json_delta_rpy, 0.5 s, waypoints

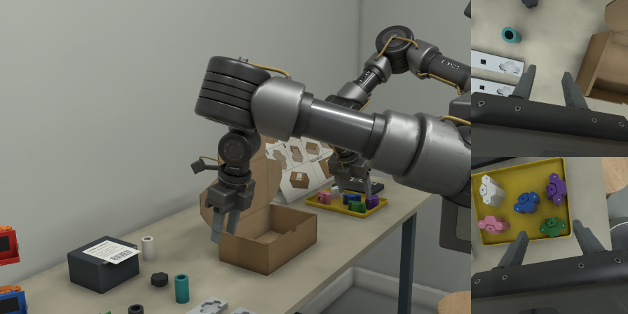R 513 -309 77, 0 -44 -90, -100 0 1, 74. L 562 252 136, 24 0 -97, 0 -100 0, 44. Base. Camera -123 1111 607, 58 -77 -27, -80 -60 -3

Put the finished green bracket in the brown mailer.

{"right": {"position": {"x": -4.1, "y": -4.0, "z": -44.5}, "rotation": {"roll": 0.0, "pitch": -0.2, "yaw": 0.2}}, "left": {"position": {"x": 0.6, "y": -0.9, "z": 0.4}}, "base": {"forward": -0.1, "left": 0.0, "turn_left": 0.0}}
